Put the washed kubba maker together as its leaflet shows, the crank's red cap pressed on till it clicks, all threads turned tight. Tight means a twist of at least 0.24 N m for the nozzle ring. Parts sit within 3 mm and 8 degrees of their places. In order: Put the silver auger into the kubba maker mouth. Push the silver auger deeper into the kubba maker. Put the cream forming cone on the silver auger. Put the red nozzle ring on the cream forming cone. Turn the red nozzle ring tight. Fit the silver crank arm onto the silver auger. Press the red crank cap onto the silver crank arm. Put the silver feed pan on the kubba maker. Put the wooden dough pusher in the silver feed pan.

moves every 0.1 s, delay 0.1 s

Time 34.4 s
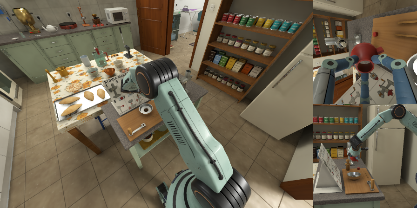C548 R506637404570553548437577506034t500476645i521512645m477513646e504551320

R537506531506495483500
R536510530506495484500
R534513528506494484500
R532514525506493484500
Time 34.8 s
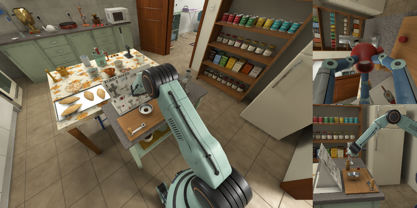C548 R522639418576531557457590510034t500476645i521512645m477513646e507562329

R528515522505493485500
R524514518505494487500
R518511514504495490500
R514508510502496492500
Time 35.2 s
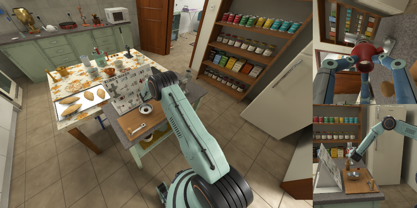C548 R533644427575511565475596514034t500476645i521512645m477513646e511572335

R508505506
hold
R500500500501500500500
hold
